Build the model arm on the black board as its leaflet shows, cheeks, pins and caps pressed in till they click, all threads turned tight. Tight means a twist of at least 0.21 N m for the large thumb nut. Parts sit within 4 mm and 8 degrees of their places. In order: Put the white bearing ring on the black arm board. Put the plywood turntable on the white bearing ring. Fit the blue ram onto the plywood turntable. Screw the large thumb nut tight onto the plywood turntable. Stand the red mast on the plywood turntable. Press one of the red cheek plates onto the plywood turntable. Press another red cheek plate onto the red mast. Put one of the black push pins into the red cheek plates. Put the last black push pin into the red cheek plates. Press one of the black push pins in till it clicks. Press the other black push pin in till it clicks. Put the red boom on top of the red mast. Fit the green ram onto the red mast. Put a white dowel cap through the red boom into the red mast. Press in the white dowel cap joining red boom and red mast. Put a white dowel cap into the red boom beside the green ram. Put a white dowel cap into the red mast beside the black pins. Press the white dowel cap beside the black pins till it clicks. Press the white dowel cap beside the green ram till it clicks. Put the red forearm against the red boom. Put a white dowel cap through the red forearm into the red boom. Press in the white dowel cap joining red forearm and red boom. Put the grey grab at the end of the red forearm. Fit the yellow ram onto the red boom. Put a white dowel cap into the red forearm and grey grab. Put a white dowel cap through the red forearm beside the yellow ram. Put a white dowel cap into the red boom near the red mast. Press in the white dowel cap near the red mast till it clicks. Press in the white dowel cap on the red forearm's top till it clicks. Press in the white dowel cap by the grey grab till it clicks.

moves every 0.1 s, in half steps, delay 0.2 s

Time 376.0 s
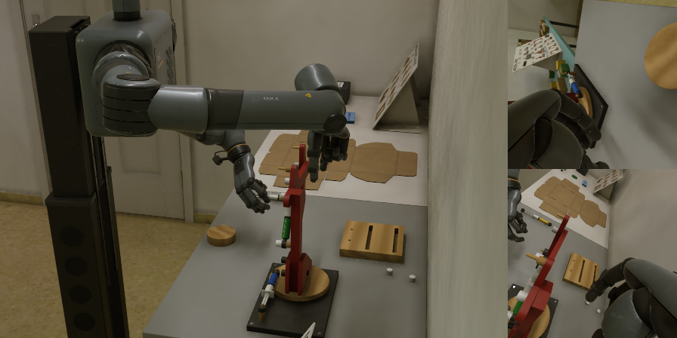C523 R534632561494600494550508586035t517511623i527581625m506544575r487541566e450578503 L505694644563578493522491597027t517475623i525432624m506432625r487460567e412644723

R501490509506504495500 L530514620506498542500e558454556
L529516622503498537500e547458544
L527520623500498534500e542466532
R500500500 L524528620498498533500e544476522
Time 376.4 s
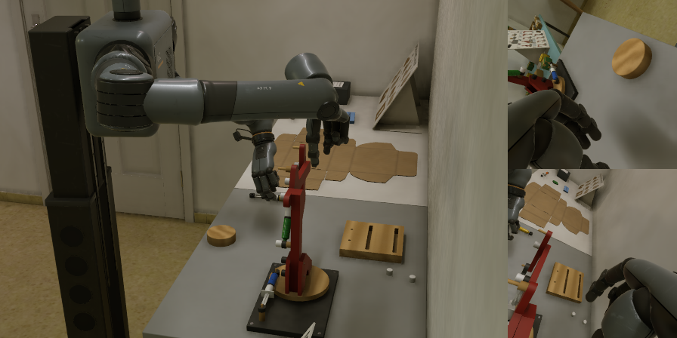C523 R535627566499600500556500583035t517511623i527581625m506544575r487541566e448575502 L510698670533594500524491597027t517475624i525432624m506431625r487460567e428636737

Re502494501 L524536612498498533500e548488508
L520542586499498529500
L512542556501500523500
L506528529502500515500
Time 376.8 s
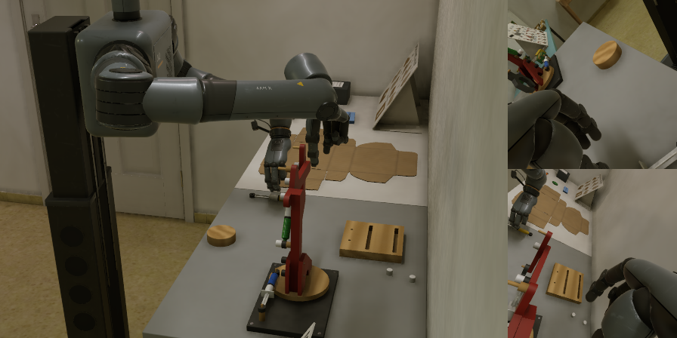C523 R535627566499600500556500583035t517511623i527581625m506544575r487541566e448575502 L514706695509600499523499597027t517475624i525432624m506431625r487460567e438631741

L502512513
hold
hold
hold
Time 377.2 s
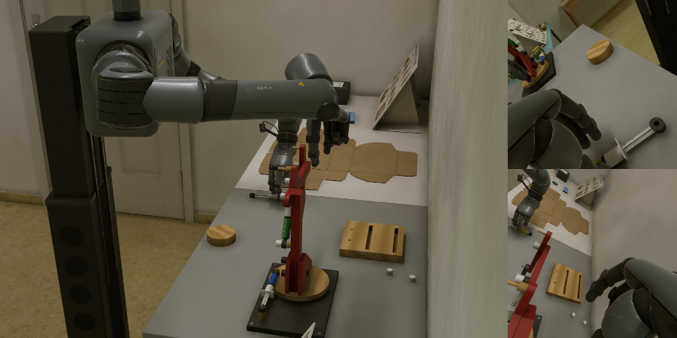C523 R535627566499600500556500583035t517511623i527581625m506544575r487541566e448575502 L515711701500600499524501597027t517475624i525432624m506431625r487460567e444632740

hold
L500516500499500502500t500498500i500502500m500502500
L500532500t500494499m500503499
L500534500t500498500i500501500m500502500
L500528500t500494499i500502500m500503499
